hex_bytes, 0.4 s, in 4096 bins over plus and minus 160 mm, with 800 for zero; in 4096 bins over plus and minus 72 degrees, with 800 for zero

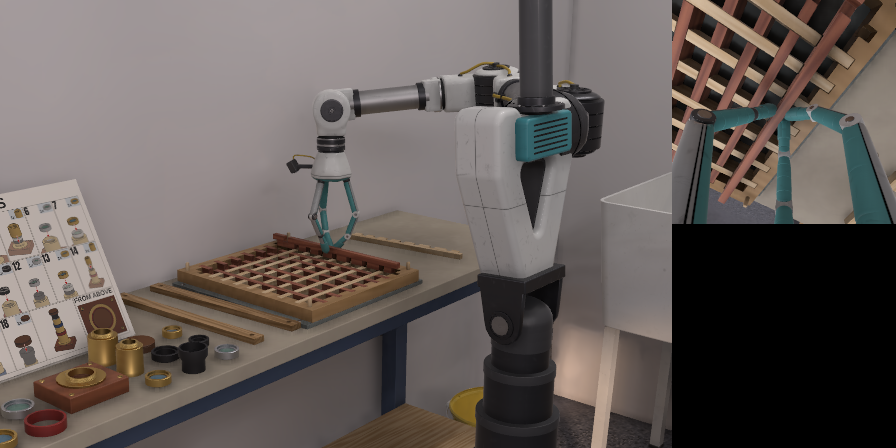R -7 634 2153, 1 100 -6, 63 5 78, 7, tips 0 -16 199, 5 4 198, -6 4 198. Base. Camera 689, 0 26 97, 100 0 0

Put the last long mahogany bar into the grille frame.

80780387C800800800FFF800800800800800800800800800800800800
